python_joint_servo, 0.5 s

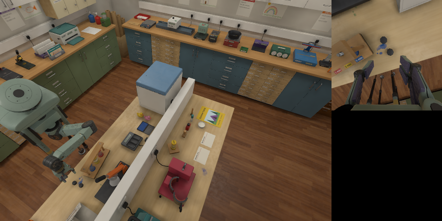R joints -28 109 68 104 66 105 -66, 609 -212 143, 0 -1 -100, -31 -95 1, 66. Torso joints 591. Base. Camera 1416 -236 1384, -30 56 -77, 88 48 1
arm.servo_j([-0.481, 1.898, 1.182, 1.817, 1.144, 1.838, -1.148])
arm.gripper.move(0.066)
torso.move(0.591)
base.move(0.000, 0.000, 0.000)

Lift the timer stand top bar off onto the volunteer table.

arm.servo_j([-0.628, 1.917, 1.107, 1.809, 1.099, 1.904, -0.642])
